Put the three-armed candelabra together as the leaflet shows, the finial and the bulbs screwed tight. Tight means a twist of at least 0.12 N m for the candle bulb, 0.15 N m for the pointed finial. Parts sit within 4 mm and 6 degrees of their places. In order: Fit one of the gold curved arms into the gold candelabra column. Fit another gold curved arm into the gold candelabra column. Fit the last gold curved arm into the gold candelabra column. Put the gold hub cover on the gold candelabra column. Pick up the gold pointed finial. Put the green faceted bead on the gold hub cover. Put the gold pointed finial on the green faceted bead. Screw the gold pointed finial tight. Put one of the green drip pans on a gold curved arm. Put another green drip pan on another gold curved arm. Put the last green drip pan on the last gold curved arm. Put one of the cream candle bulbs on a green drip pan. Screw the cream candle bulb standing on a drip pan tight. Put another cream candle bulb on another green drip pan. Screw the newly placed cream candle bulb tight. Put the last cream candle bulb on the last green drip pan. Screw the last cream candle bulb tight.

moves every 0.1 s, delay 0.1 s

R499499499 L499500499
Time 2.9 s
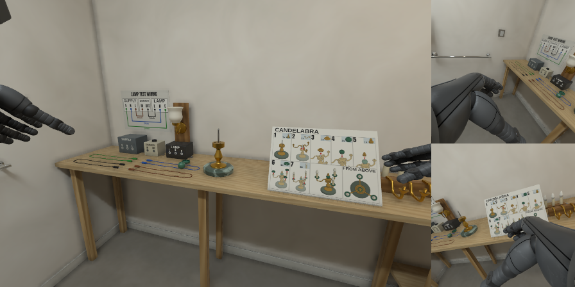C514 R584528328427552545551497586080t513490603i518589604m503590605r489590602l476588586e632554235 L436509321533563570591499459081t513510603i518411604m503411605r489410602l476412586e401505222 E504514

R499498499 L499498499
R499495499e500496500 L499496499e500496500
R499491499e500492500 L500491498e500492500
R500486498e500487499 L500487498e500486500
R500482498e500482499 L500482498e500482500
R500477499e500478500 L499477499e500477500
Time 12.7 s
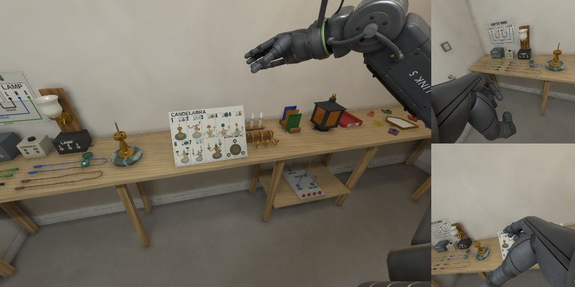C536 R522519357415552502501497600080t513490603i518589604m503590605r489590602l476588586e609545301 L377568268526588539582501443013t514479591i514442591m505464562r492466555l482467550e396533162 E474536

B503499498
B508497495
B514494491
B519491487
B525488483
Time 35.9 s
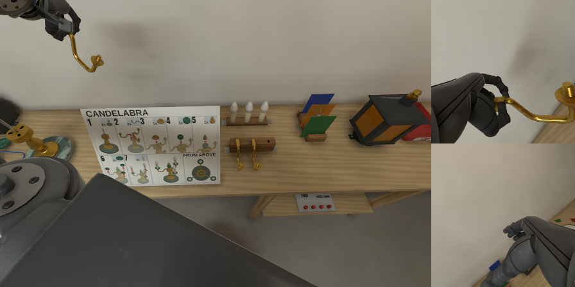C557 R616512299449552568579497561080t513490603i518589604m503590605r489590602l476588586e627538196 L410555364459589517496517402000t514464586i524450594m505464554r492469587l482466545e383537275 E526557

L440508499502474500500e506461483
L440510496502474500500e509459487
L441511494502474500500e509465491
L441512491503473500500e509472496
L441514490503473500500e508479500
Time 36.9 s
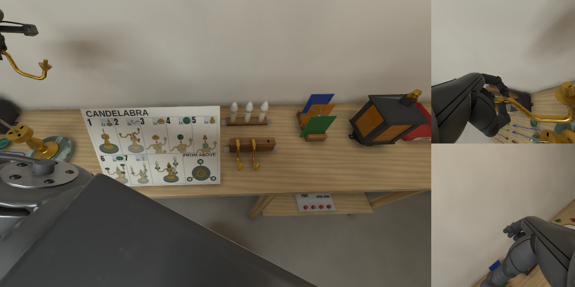C557 R616512299449552568579497561080t513490603i518589604m503590605r489590602l476588586e627538196 L365565359456590491559521422000t514464586i524450594m505464554r492469587l482466545e387517270 E526557

L453530494502478501500
L457535495502479501500
L461538496502480501500
L466540497501482501500
L470541499501484501500
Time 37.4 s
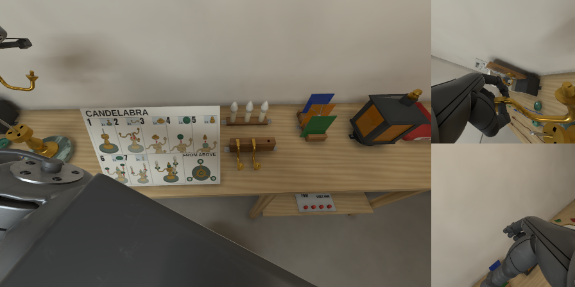C557 R616511299449552568579497561080t513490603i518589604m503590605r489590602l476588586e627538196 L344579357461590480581523447000t514464586i524450594m505464554r492469587l482466545e387522279 E526557

L473543500501486501500
L476543500501487501500
L477544500502487501500
L478544501501487501500
L478543501501487501500
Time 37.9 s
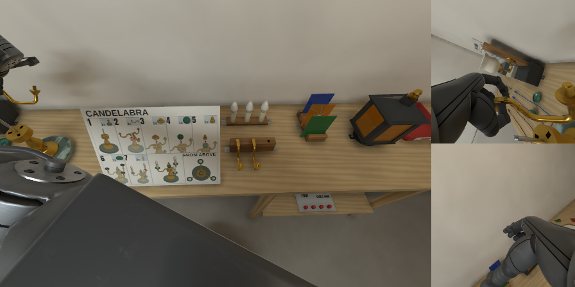C557 R616511299449552568579497561080t513490603i518589604m503590605r489590602l476588586e627538196 L334597357465590473590524464000t514464586i524450594m505464554r492469587l482466545e388535290 E526557

L480541501501488501500
L483535501501490501500
L487527500501492501500
L493517499
hold
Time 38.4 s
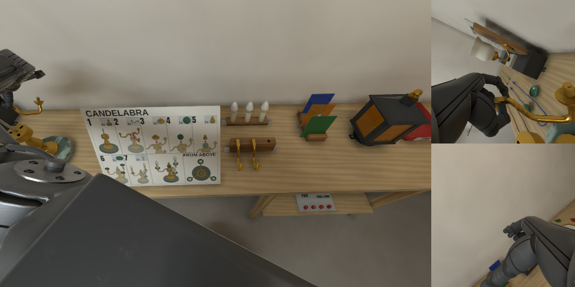C557 R616511299449552568579497561080t513490603i518589604m503590605r489590602l476588586e627538196 L326611358469590469594525478000t514464586i524449594m505464554r492469587l482466545e392552300 E526557

hold
hold
hold
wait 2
L501499499501500500500
L502499498
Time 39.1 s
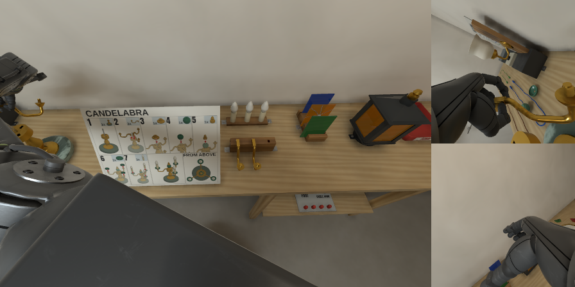C557 R616511299449552568579497561080t513490603i518589604m503590605r489590602l476588586e627538196 L326613358469590469594526479000t514464586i524449594m505464554r492469587l482466545e394555301 E526557

L502498498
hold
hold
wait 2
Lt503493496i497507496
hold
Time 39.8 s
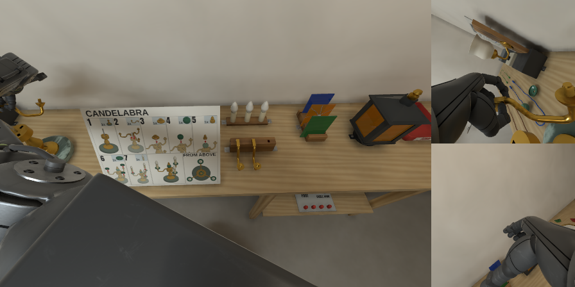C557 R616511299449552568579497561080t513490603i518589604m503590605r489590602l476588586e627538196 L326613358468590469594526479000t514464586i524449594m505464554r492469587l482466545e393554301 E526557

hold
hold
Lr501505494
Li496506497
Lr500505494
Lr500504494
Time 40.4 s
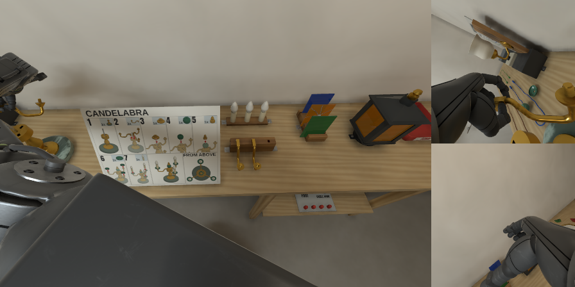C557 R616511299449552568579497561080t513490603i518589604m503590605r489590602l476588586e627538196 L326613358468590469594526479000t514464586i525449594m505464554r493471584l482466545e393554301 E526557

Lt503493497r500504494
Lr500504494
Lr500503494
hold
hold
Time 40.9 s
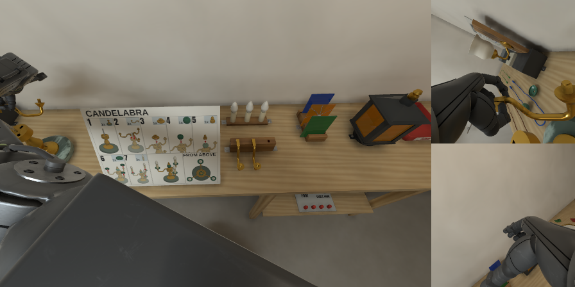C557 R616511299449552568579497561080t513490603i518589604m503590605r489590602l476588586e627538196 L326613358469590469594526479000t514464587i524448595m505464554r493478574l482466545e393554301 E526557

Lr500501496
Lr500501495
hold
Lr500500497
Lr500500497
Lr500499497
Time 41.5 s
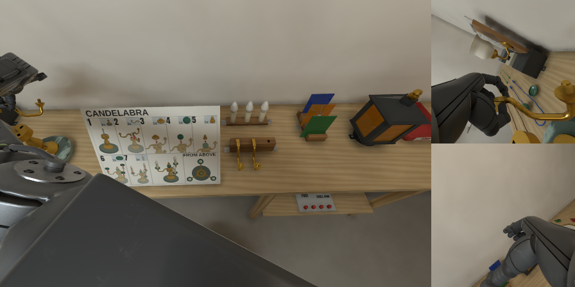C557 R616511299449552568579497561080t513490603i518589604m503590605r489590602l476588586e627538196 L326613358469590469594526479000t514464587i524448595m505464554r493480565l482466545e393554301 E526557

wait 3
Lm500500504r500499498
hold
Lm501500505r500499497
Lm501499505
Lm501499505r500499498
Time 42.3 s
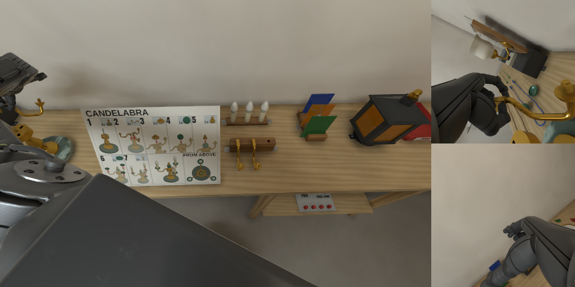C557 R616511299449552568579497561080t513490603i518589604m503590605r489590602l476588586e627538196 L326613358469590469594526479000t514464587i524448595m505464558r493478561l482466545e393554301 E526557

Lm500499505r500499498
Lm499499505r500499498
hold
hold
Lm500498505r500499498
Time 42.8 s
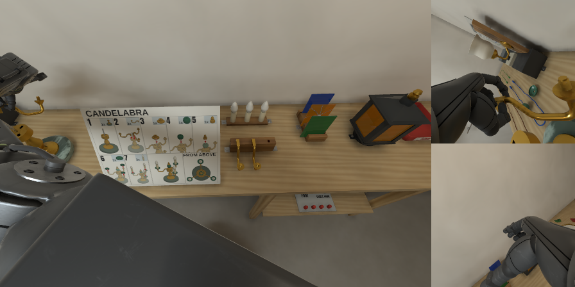C557 R616511299449552568579497561080t513490603i518589604m503590605r489590602l476588586e627538196 L326613358469590469594526479000t514463587i524448595m505463564r493477558l482466545e393554301 E526557

hold
Lm500498505r500499498
Lm500498505r500498498
Lm500497505
Lm500497505r500498498
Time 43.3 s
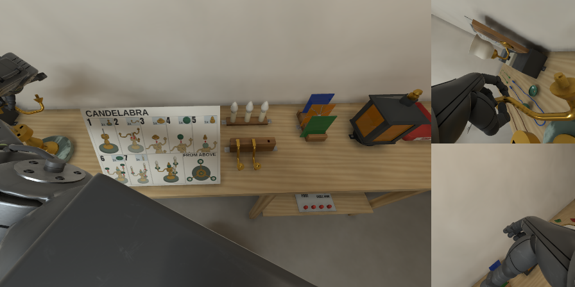C557 R616511299449552568579497561080t513490603i518589604m503590605r489590602l476588586e627538196 L326613358469590469594526479000t514463587i524447596m506462568r493475556l482466545e393554301 E526557

Lm499497505
hold
hold
R501497498 L501496499
R501491498e500491500 L501490499e501492501
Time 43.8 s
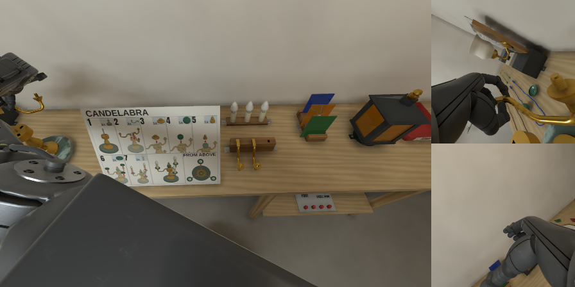C557 R616511299449552568579497561080t513490603i518589604m503590605r489590602l476588586e627538196 L326613358468590469594526479000t514462587i525447596m506460572r493473554l482466545e393554301 E526557

R501482498e500481499 L501481499e501482501
R501473498e500473500 L500472498e501473501
R500468497e500469501 L500467498e500469500
R500467497e500469502 L500465498e499468500
R500470498e500470501 L501468498e500471500
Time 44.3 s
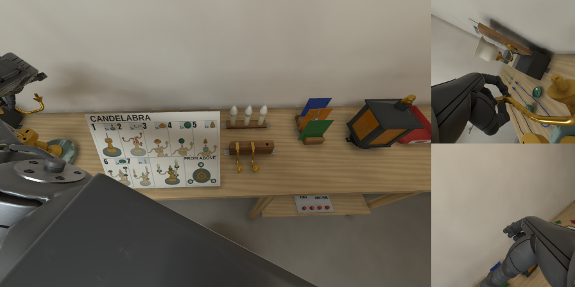C557 R616511299449552568579497561080t513490603i518589604m503590605r489590602l476588586e627538196 L326613358468590469594526479000t514462587i525447596m505460572r493473554l482466545e393554301 E526557

R501477498e500475499 L501476499e501477501
hold
hold
hold
hold
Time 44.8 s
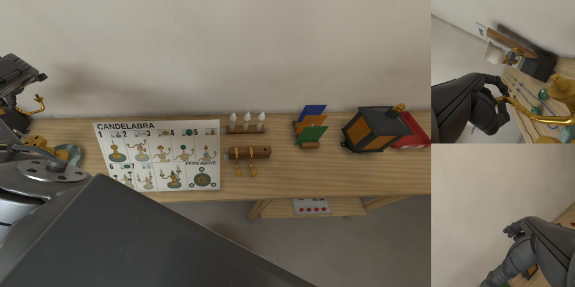C557 R616512299449552568579497561080t513490603i518589604m503590605r489590602l476588586e627538196 L326613358469590469594526479000t514462587i525447596m505460572r493473554l482466545e393555301 E526557

L501499498501499500500
L501501497503498501500
L502503497505496501500
L503505497507494502500
L504507496509492503500
L504509496511491504500
